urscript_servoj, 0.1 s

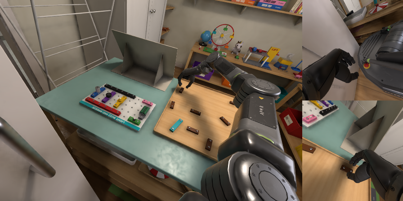R joints 107 84 -102 44 127 -66 -63, 432 -718 816, 0 0 -100, 97 25 0, 28, tips 15 25 125, 24 68 126, 6 69 126, -10 40 66, -21 39 60. L joints -55 23 2 96 128 -27 -127, 23 255 439, 5 -17 -99, -84 53 -13, 31, tips 15 -23 124, 21 -70 126, 4 -70 125, -12 -71 122, -28 -73 109. Torso joints 160. Base. Head -45 34. Camera 151 -65 1245, 47 -58 -66, -69 -71 14
servoj([1.8710, 1.4709, -1.7754, 0.7737, 2.2148, -1.1570, -1.0928]) # right
rq_move(180) # right
set_thumb([0.015, 0.025, 0.125]) # right
set_index([0.024, 0.068, 0.126]) # right
set_middle([0.006, 0.069, 0.126]) # right
set_ring([-0.010, 0.040, 0.066]) # right
set_little([-0.021, 0.039, 0.060]) # right
servoj([-0.9522, 0.4044, 0.0267, 1.6725, 2.2303, -0.4683, -2.2248]) # left
rq_move(172) # left
set_thumb([0.015, -0.023, 0.124]) # left
set_index([0.021, -0.070, 0.126]) # left
set_middle([0.004, -0.070, 0.125]) # left
set_ring([-0.012, -0.071, 0.122]) # left
set_little([-0.028, -0.073, 0.109]) # left
set_torso([0.160])
set_base([0.000, 0.000, 0.0000])
set_head([-0.7851, 0.5938])

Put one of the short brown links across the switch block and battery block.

servoj([1.7653, 1.3853, -1.7794, 0.6021, 2.3646, -1.2009, -1.2723]) # right
rq_move(183) # right
set_thumb([0.015, 0.026, 0.125]) # right
set_index([0.024, 0.067, 0.126]) # right
set_middle([0.006, 0.069, 0.125]) # right
set_little([-0.022, 0.039, 0.059]) # right
servoj([-0.9523, 0.4042, 0.0270, 1.6725, 2.2305, -0.4689, -2.2256]) # left
rq_move(173) # left
set_base([0.000, 0.000, 0.0001])
